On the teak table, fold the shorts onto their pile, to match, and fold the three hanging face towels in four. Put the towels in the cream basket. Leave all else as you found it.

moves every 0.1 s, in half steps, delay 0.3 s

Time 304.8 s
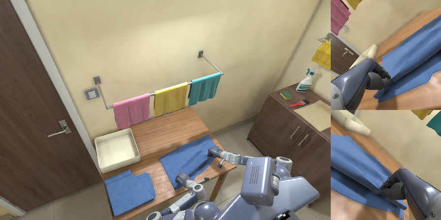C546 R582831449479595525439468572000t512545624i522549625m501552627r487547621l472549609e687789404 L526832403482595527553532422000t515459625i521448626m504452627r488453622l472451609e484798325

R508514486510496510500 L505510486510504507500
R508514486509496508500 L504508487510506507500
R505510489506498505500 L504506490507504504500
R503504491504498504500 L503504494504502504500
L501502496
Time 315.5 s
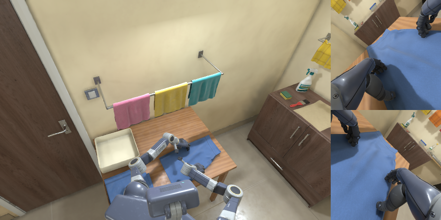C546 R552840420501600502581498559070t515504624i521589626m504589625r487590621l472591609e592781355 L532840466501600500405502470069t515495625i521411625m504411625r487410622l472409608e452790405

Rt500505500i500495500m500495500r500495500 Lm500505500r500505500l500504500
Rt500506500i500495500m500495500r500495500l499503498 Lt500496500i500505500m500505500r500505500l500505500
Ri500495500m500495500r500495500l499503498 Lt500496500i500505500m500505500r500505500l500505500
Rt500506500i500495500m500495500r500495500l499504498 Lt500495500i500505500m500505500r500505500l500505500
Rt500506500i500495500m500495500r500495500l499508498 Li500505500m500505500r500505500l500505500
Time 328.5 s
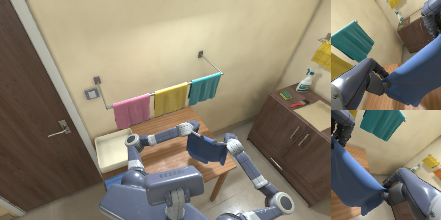C546 R591757425504598517524482595003t517532624i521550625m508550626r488547622l472588610e625733327 L545757447510598515446518418003t514468624i522450626m506450626r487451622l472451609e452740414

hold
hold
hold
hold
hold
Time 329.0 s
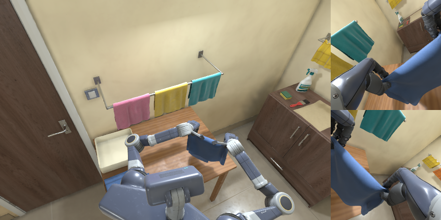C546 R591757425504598517524482595003t517532624i521550625m508550626r488547622l472588610e625733327 L545757447510598515446518418003t514468624i522450626m506450626r487451622l472451609e452740414

hold
hold
B499500503
B498501510
B496502520
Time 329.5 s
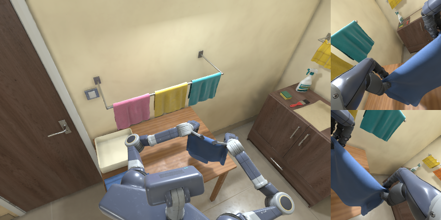C546 R591757425504598517524482595003t517532624i521550625m508550626r488547622l472588610e625733327 L545757447510598515446518418003t514468624i522450626m506450626r487451622l472451609e452740414

B494504531
B492505541
B490506550
B488506558
B487507565
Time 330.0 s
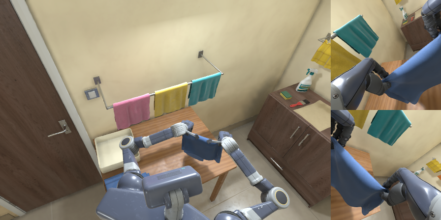C546 R580757429502598518518482597003t517532624i521550625m508550626r488547622l472588610e621733332 L533757448508598516452518414003t513468624i522450625m506450626r487451622l472451609e444740410

B486508571
B485509575
B484509578
B484509579
B484508579
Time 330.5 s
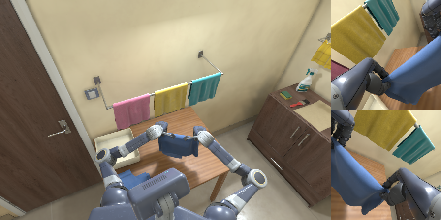C546 R541757440498598518494482598003t517532624i521550626m508549626r488547622l472588610e605733354 L490757447504598518473518405003t513468624i522450625m506450626r487451623l472451609e415740390

B484508577
B485508574
B486508569
B487507563
B489506556
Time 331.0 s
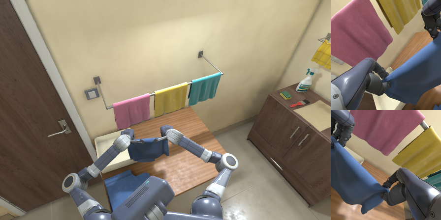C546 R490757439493598516465482592003t517532624i521550626m508549626r488547622l472588610e577733376 L440757431499598518502518402003t512468624i522450625m506450626r487451623l472451609e385740354

B491506547
B493505538
B494503528
B496502518
Rt502537483
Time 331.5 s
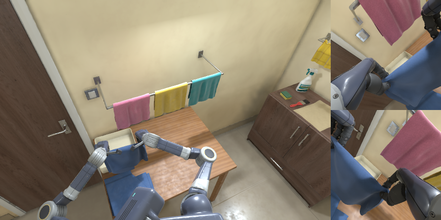C546 R455757429490598515447482583003t518532624i521550626m508549626r488547622l472588610e552733387 L408757410496598518523518404003t512468624i522450625m506450626r487451623l472451609e370740322

hold
hold
Ri497476488
hold
Rt502537482
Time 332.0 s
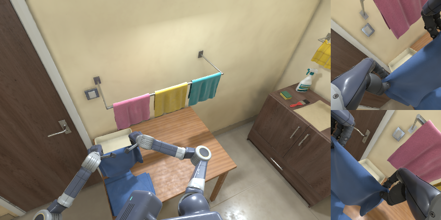C546 R449757426489598514443482580003t518532624i521551626m508550626r488547622l472588610e545733388 L402757405495598517527518406003t512468624i522450625m506450626r487451623l472451609e367740313

hold
hold
hold
hold
hold
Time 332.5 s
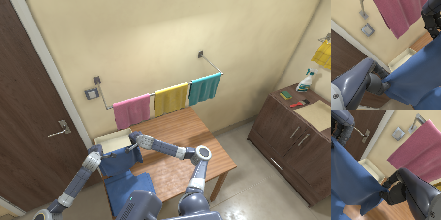C546 R449757426489598514443482580003t518532624i522551626m508550626r488547622l472588610e545733388 L402757405495598517527518406003t512468624i522450625m506450626r487451623l472451609e367740313

hold
hold
hold
hold
hold
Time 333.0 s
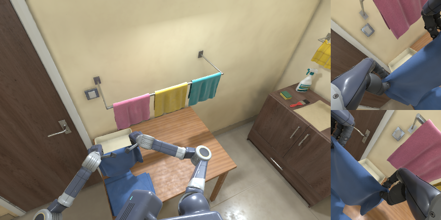C546 R449757426489598514443482580003t518532624i522551626m508550626r488547622l472588610e545733388 L402757406495598517527518406003t512468624i522450625m506450626r487451623l472451609e367740313

hold
hold
hold
hold
hold
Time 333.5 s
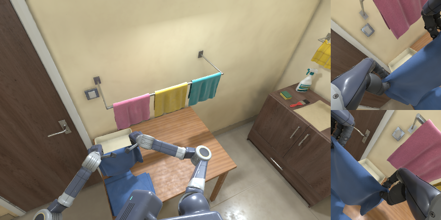C546 R449757426489598514443482580003t518532624i522551626m508550626r488547622l472588610e545733388 L402757406495598517527518406003t512468624i522450625m506450626r487451623l472451609e367740313

hold
hold
hold
hold
hold
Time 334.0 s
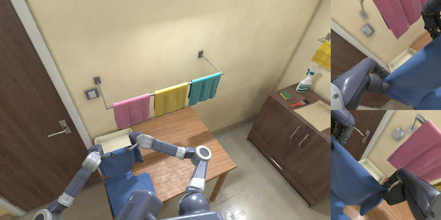C546 R449757426489598514443482580003t518532624i522551626m508550626r488547622l472588610e545733388 L402757405495598517527518406003t512468624i522450625m506450626r487451623l472451609e367740313

hold
hold
hold
hold
hold
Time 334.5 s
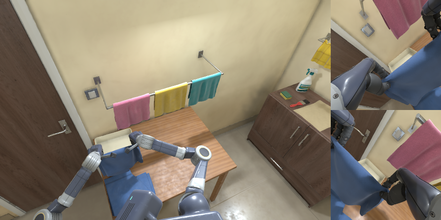C546 R449757426489598514443482580003t518532624i522551626m508550626r488547622l472588610e545733388 L402757406495598517527518406003t512468624i522450625m506450626r487451623l472451609e367740313

hold
hold
hold
hold
hold
hold
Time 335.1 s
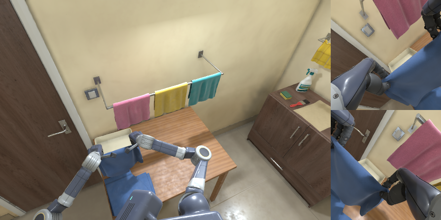C546 R449757426489598514443482580003t518532624i522551626m508550626r488547622l472588610e545733388 L402757406495598517527518406003t512468624i522450625m506450626r487451623l472451609e367740313

hold
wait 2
R499500501 L499500501
R496504507 L496506504
R492512514500498500500 L492514512500498500500
R486520520 L488520519
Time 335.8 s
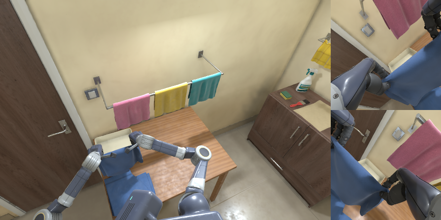C546 R449757426489598514443482580003t518532624i522551626m508550626r488547622l472588610e545733388 L402757406495598517527518406003t512468624i522450625m506450626r487451623l472451609e367740313

R485528524500496500500 L486528520499496499500
R486534523 L486536520
R489538517 L491540516500496500500
R493540510503498500500e490518499 L495542509
R499544501e501520496 L500544497e503522491
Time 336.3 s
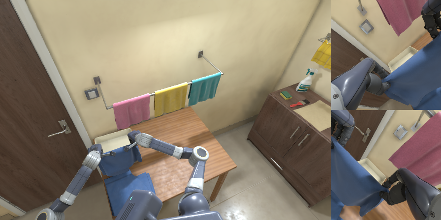C546 R445763432489598514441483579003t519532624i522551626m508550626r488547622l472588610e542735389 L399763410495599516529517406003t511468624i522451625m506450626r487451623l472451609e368742314

R504546493e507526493 L504546490504500501500e500524486
R507546487503500503500e510532490 L507546487
R508546486504500504500e514534488 L507546484504500501500
R509546481504500504500 L508546480506500503500
R512546478506500505500 L509546476507500504500
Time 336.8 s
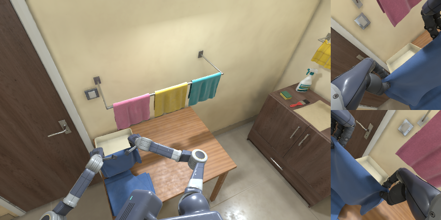C546 R444775433489598515441482578003t519532624i522551626m508550626r488547622l472588610e542741388 L398775412494598518530519407003t511468624i522451625m506450626r487450623l472451609e369748312

R512544476507500504500 L511544474509500503500
R515544473507500504500 L512544473509500503500
R513542471506500505500 L512542470509500503500
R515542470507500507500e522540471 L513540469509500503500e508534466
R515540470509500505500 L513538469509500503500e509532464
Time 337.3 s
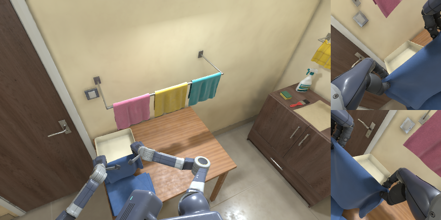C546 R447788428485597520442475577003t519533624i522551626m508550627r488547622l472588610e547752383 L401788407492597524530525408003t511468624i522451625m506450626r487450623l472451609e370759305

R516538468507500504500 L515536467507500501500e512534464
R516536466506500505500 L516536466507500501500e514534461
R517534464506500505500 L516534463507500504500e516534460
R517532461507500504500 L517532461507500504500e517534458
R519530460506500503500 L517530461507500501500e520532456
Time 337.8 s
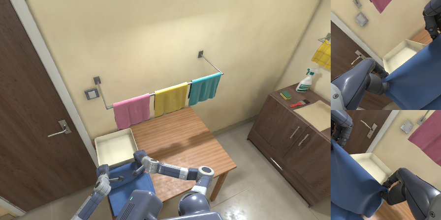C546 R450799421480594527443467575003t519533624i522551626m508550627r488547622l472588610e553763374 L404799399490595531529533410003t511468624i522450625m506449626r487450623l472451609e372769295

R520530458504500504500 L517530458507500501500e521530454
R520530458506500505500 L517530458506498503500e520526453
R520530458507500504500 L517528458507500504500e521524454
R520528461507500504500 L519528460509500503500e520520453
R519530460504500504500 L519530460507500501500
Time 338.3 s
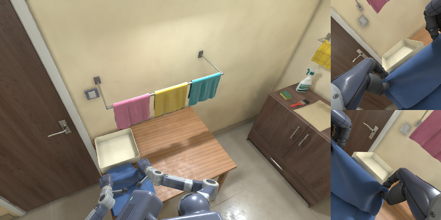C546 R455808410476592532445460574003t519533624i522551626m508550627r488547622l472588610e559774361 L409808389488592538528540413003t511468624i522450625m506449626r487450623l472451609e377778282

R519528460504500504500 L519528460506500503500
R519528460504498504500 L517526458506500503500
R519526460504498504500 L517524461507500501500
R516520466504500504500 L516520466
R512516473503500503500 L512516473503500500500
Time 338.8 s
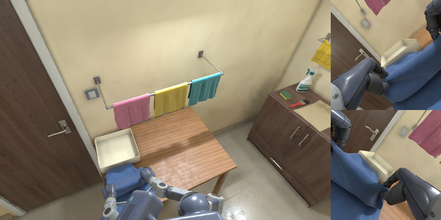C546 R460816400472589537447454571003t519533624i522551626m508550627r488547622l472588610e564782345 L414816378485589544527546416003t511468624i522450625m506449627r487450623l472451609e383783270

R508512480501500501500 L508512480
R505508489 L504508487501500501500
R503502494
hold
hold
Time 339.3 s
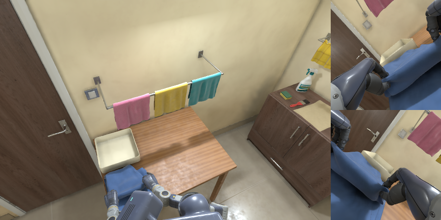C546 R463820393470587540448450569003t519533624i522551626m508550627r488547622l472588610e568784334 L417820371485587547527550417003t511467624i522450625m506449627r487450623l472451609e384783263

hold
B495500500
B482500500
B469500500
L505494489 B464500500
B470500500
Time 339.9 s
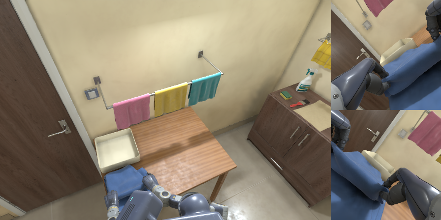C546 R463821392470587539448450570003t519533624i522551626m508550627r488547622l472588610e569784333 L417821371484587547527550417003t511467624i522450625m506449627r487450623l472451609e384783262

B484500500
R496506510500500500500
hold
hold
hold
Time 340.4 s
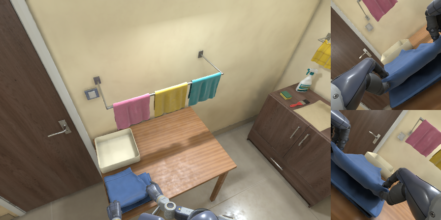C546 R470819377470586540448449569003t519533624i522551626m508550627r488547622l472588610e574784319 L424819355484586548526551418003t511467624i522450626m506449627r487450623l472451609e390783248

hold
hold
hold
hold
hold
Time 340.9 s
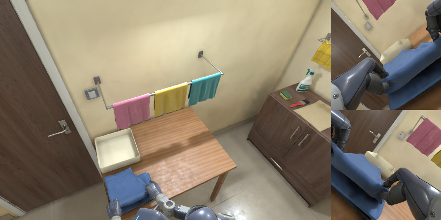C546 R469820379470586540448450569003t519533624i522551626m508550627r488547622l472588610e574784319 L423820357484587547526550417003t511467624i522450626m506449627r487450623l472451609e389783249

hold
R503502494 L501502496
R503510494501500501500 L503510494501500501500
R501522496503500503500e500502494 L503522494504500501500
R503530494503500503500e503498503 L503528494506500500500
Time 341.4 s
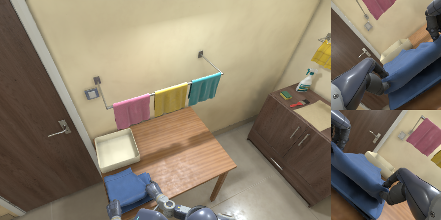C546 R469820379470587540448450569003t519533624i522551626m508550627r488547622l472588610e574784319 L423820357484587547527550417003t511467624i522450626m506449627r487450623l472451609e390783249

R504532493504500501500e503496508 L503532494506500500500
R505530494506500503500e503496508 L504532493504500501500
R504524496 L503524494504500501500
R503518497501500501500 L500518497r502508496
R501516501 L496516499
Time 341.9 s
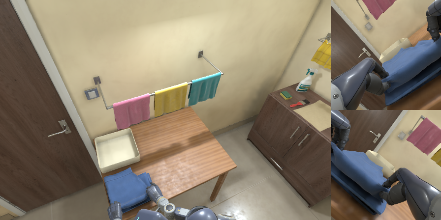C546 R469826378468585542449447568003t519533624i522551626m508550627r488547622l472588610e575784319 L424826356484585550526553419003t511467624i522450626m506449627r487450623l472451609e391783248

L496510499
Lr501506497
hold
Rt501536483i496476488 Lt508462483r501505497
R503508500499500499500t500526489i498487494m496494495r499507501l500499500 L497506497497498500500t506473489i498513494m498505495r501497499l499494501
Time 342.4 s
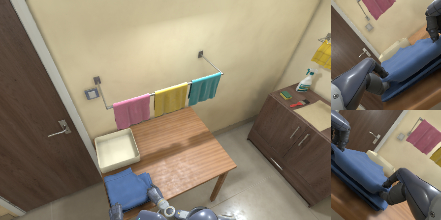C546 R470829377467583544450445567003t519533624i522551626m508551627r488547622l472588610e575784319 L424829356483584552526555420003t512467624i522449626m506449627r487452622l472451609e391784248

R504506496497500497500t497504498i499507500m497509499r498518501l500493500 L498504493496498499500t504496499i500491501m498488500r500483502l498485501
R504504496496500496500t497488500i499520500m498519499r499527502l500492500 L500502492t503514501i499480500m498480499r500479501l499477500
R504500493t497483501i499520500m499522499r500519500l501492499 L501498493496500499500t502518501i499478499m500483499r501478500l501479499
R505496491496500499500t498482501i499520498m498518499r501507499l501497499 L503494491t501519500i499481497m500486498r501488498l502487499
R504492490t499492501i500508499m499508500r501504498 L505494489496500499500i500492499m500494500r500494499l502494499
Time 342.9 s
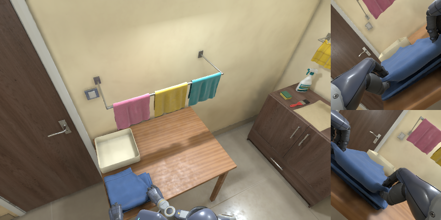C546 R470829376468584543449446567008t517534623i522557626m505557626r486559623l472582611e575783319 L424830355484585551527553420008t514465623i522443627m504441626r487441623l470440610e391784248

R504492490496500499500t500499500i500501499m500501500 L505494489i500499500
R504494490t500502500 L505494491497500497500t500499501i500502501r500499500
R504494490497500497500 L505494491497500497500t500497501
R505494491t500501500m500499500 L505494491i500501500
R503496494 L503496494497500500500t500498500
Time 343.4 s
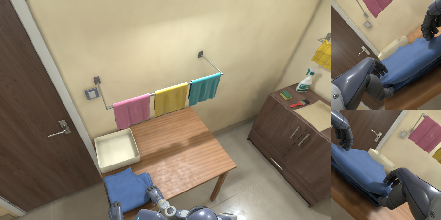C546 R471829374469586540448450569044t515517625i521576625m504576625r487575622l473577609e577782321 L425829353484586548527550418046t515485624i521423625m504424626r487425622l473423609e390783247

hold
hold
hold
R501494496497500500500 L503494494
R503486491496500499500 L504488490499500499500
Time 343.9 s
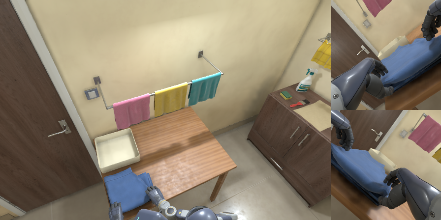C546 R472828373470587539448451570042t515518624i521575625m504575625r487575621l473577609e578781321 L426828352485588546528548417042t515482625i521425625m504425626r488424622l473422609e390782247

R507476487496500496500 L507478484494500497500
R509466481494500492500 L508468483490500499500
R508454483491500492500 L507456484489500497500
R505444489491500492500 L507446487489502497500
R506440497491500492500 L503440494489502497500
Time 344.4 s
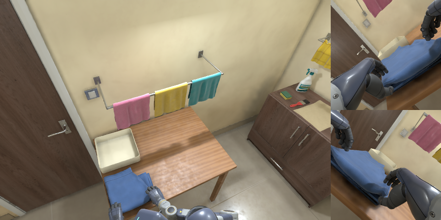C546 R473824371472589536447454571042t515518624i521575625m504575625r487575621l473577609e579779323 L427824349487589543528546416042t515482625i521425625m504425626r488424622l473422609e389782246

R503440503491500492500 L501440501490500496500
R506438508493502493500 L500440506491498497500
R507438513494502495500 L500438508491500497500
R509438517494502495500 L499438513491500497500
R510440521494502495500 L498438517493500499500
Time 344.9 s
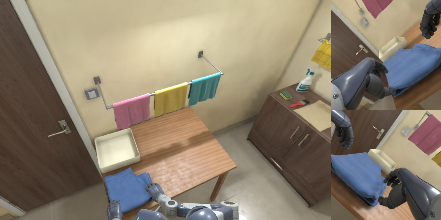C546 R474809370479594528444465575042t515518624i521575625m504575625r487575621l473577609e580774332 L428810348489593534529536411042t515482625i521425625m504425626r488424622l473422609e387781248

R509440528493504496500e493472543 L498438523494500497500
R509440537494504497500e493466545 L496438527496500499500
R510440542497504497500 L491440533496500499500
R508444546497504497500 L490442537
R505450544499504499500 L488448539500498500500
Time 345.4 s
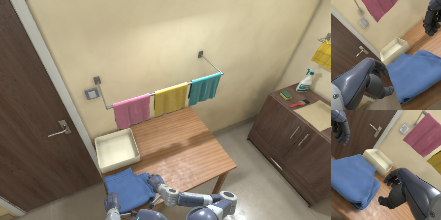C546 R477793376484596523445472578042t515518624i521575625m504575625r487576621l473577609e578769342 L427793352492596527530528409042t515482625i521425625m504425626r488424622l473422609e393786258

R504460540500504500500 L490458534500498500500
R504472528 L494470524
R502482516 L496480513
R500492506 L499490504
L500496500
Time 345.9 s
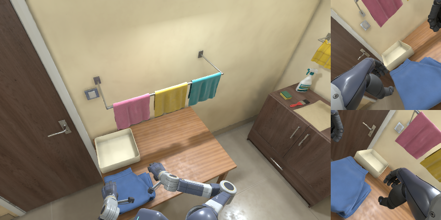C546 R479780388486597521447475581042t515518624i521575625m504575625r487576621l473577609e576760351 L425780362492597525530526408042t515482625i521425625m504425626r488424622l473422609e392783278

hold
hold
R501498499
hold
L500502497
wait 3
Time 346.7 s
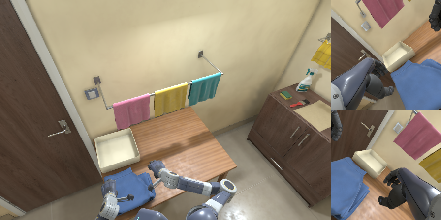C546 R479778390486597521447474581042t515518624i521575625m504575625r487575621l473577609e576759352 L425778364492597525530526408042t515482625i521425625m504425626r488424622l473422609e391781282

B502498500
L500498497 B507491501
R501500499499500501500 B515482502
B524472503
B531464503
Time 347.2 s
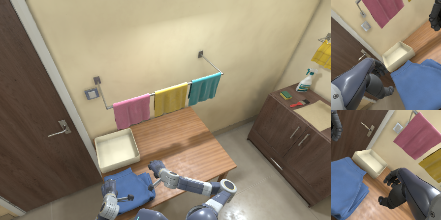C546 R479778390486597522447474581042t515518624i521575625m504575625r487575621l473577609e576759353 L425779364492596525530526408042t515482625i521425625m504425626r488424622l473422609e391781281

B536458504
B539454504
B541452504
B541453505
B539455505
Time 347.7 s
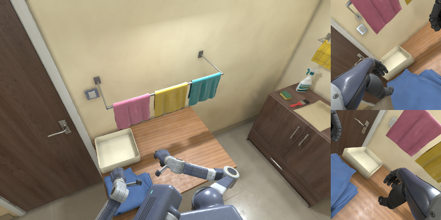C546 R488779412485597521446475580042t515518624i521575625m504575625r487575621l473577609e585759372 L434779385492597525531526409042t515482625i521425625m504425626r488424622l473422609e400781299

B535459504
B530464503
B524472502
B516481502
B508491501
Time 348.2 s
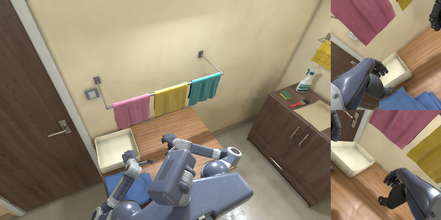C546 R500779441485597520445475579042t515518624i521575625m504575625r487576621l473577609e597759403 L446779413491597524533526409042t515482625i521425625m504425626r488424622l473422609e414781327

R494496492
hold
hold
hold
hold
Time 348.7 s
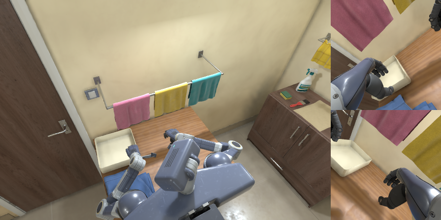C546 R503778448485597520444475579042t515518624i521575625m504575625r487575621l473577609e601759415 L449779420491597525533526409042t515482625i521425625m504425626r488424622l473422609e418782337

hold
hold
hold
hold
hold
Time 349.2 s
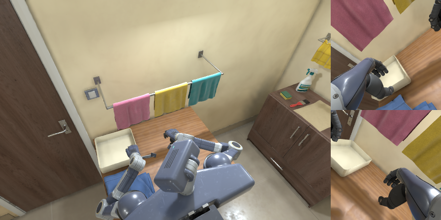C546 R503779449485597520444475579042t515518624i521575625m504575625r487576621l473577609e601759414 L449779421491597525533526409042t515482625i521425625m504425626r488424622l473422609e418781337

R500498500e496504507 L500498500e496504510
Re496508513 Le493508519
Re495510514 Le491510524
R500496497e495510514 L500496497e489510526
Re495512517 Le489512529
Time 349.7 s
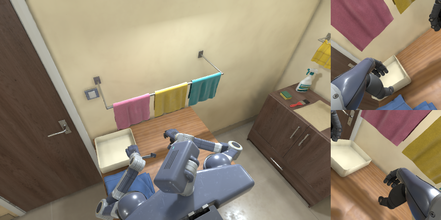C546 R503778449485597520444475579042t515518624i521575625m504575625r487575621l473577609e601760415 L449779421491597525533526409042t515482625i521425625m504425626r488424622l473422609e418782338

Re493514519 Le490514531
Re492516520 Le490514534
Re491514519 Le490512534
Re492514517 Le491512533
Re492514517 Le492512531
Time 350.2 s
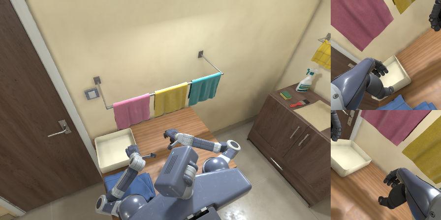C546 R503778448485597520444474579042t515518624i521575625m504575625r487575621l473577609e600763419 L449778421491596525533526409042t515482625i521425625m504425626r488424622l473422609e415785345

Re491514516 Le494510530
Re492512514 L500500497e495510526
Re493510510 Le496508521
R500500497e495508509 Le498506517
Re496508507 Le499506513
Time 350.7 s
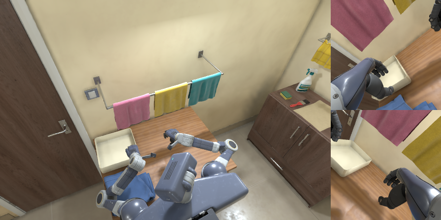C546 R503778448485597520444474579042t515518624i521575625m504575625r487576621l473577609e598767423 L449778421491597525533526409042t515482625i521425625m504425626r488424622l473422609e413788354

hold
R501500499e497504503 Le499502504
hold
hold
hold
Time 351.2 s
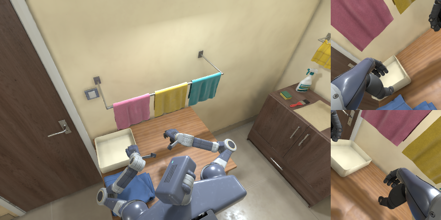C546 R503778448485597520444475579042t515518624i521575625m504575625r487575621l473577609e596769425 L449778421491597525533526409042t515482625i521425625m504425626r488424622l473422609e413790358

hold
R497498497503500503500t500495500i500505500m500505500r500505500l500505500 L499498499503500500500t500505500i500495500m500495500r500495500l500495500
R496496499504502504500 L497496500507500501500
R493492499510504507500 L496492502513500504500l500496500
R489488500516504509500 L494490503519500507500
R484484502522504515500r500501500 L490488505523500508500
